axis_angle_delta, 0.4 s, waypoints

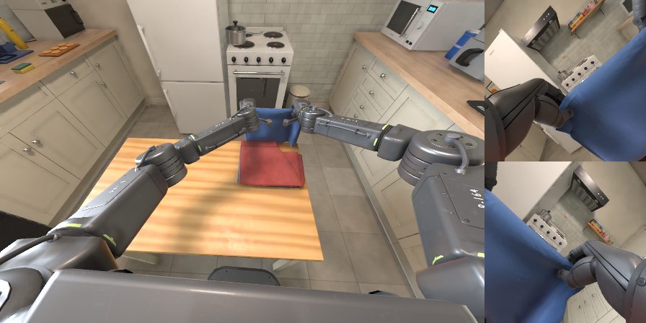R 749 -178 209, 53 1 -85, 85 3 53, 1, tips 15 37 102, 18 53 106, 3 50 105, -11 45 103, -23 46 92. L 743 8 208, 54 1 -84, -84 -3 -54, 2, tips 15 -36 102, 19 -52 106, 6 -50 105, -11 -45 103, -23 -44 92. Base. Head 4 52. Camera 131 4 642, 61 4 -79, 7 -100 0

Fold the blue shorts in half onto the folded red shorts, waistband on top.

right position: -3.5 0.0 -1.5; rotation: 0.70 0.43 0.57 0.1; gripper: 0.0; thumb: 0.4 3.5 -2.6; index: -0.2 -2.6 -1.3; middle: 0.1 -1.3 -0.6; ring: 0.0 -0.1 0.0; little: 0.0 0.0 0.0
left position: -3.5 0.0 -1.5; rotation: -0.65 0.74 0.15 0.1; gripper: 0.0; thumb: 0.4 -3.5 -2.5; index: -0.3 2.8 -1.4; middle: -0.2 1.3 -0.7; ring: 0.1 0.3 -0.1; little: 0.0 0.0 0.0
base: 0.0 0.0 0.0
head: -0.1 0.0
